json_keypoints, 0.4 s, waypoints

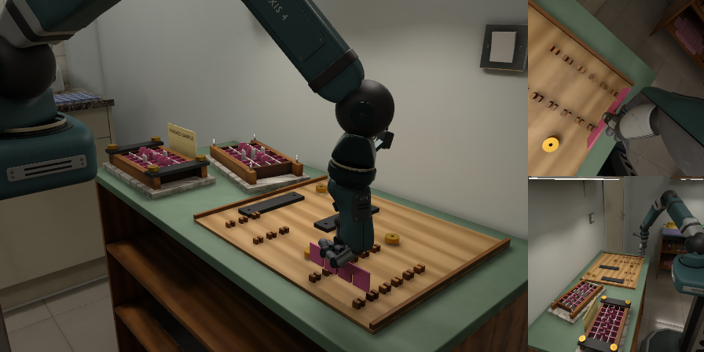R 381 -380 907, 2 68 -73, -16 -72 -68, 0, tips 36 58 115, 20 41 118, 5 40 110. Base. Camera -95 -826 1254, 58 74 -33, 78 -62 -1
{"arm": {"points": [378.0, -461.7, 995.1, 382.2, -372.6, 914.2, 378.9, -387.0, 900.6], "thumb": [36.1, 58.1, 115.4], "index": [19.6, 40.7, 117.8], "middle": [5.5, 39.7, 109.9]}, "base": [0.0, 0.0, 0.000]}

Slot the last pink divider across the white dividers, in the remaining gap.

{"arm": {"points": [378.1, -461.8, 1005.9, 382.2, -372.7, 925.1, 378.9, -387.1, 911.5], "thumb": [30.9, 61.5, 114.3], "index": [19.7, 39.1, 116.9], "middle": [5.5, 39.7, 110.0]}}
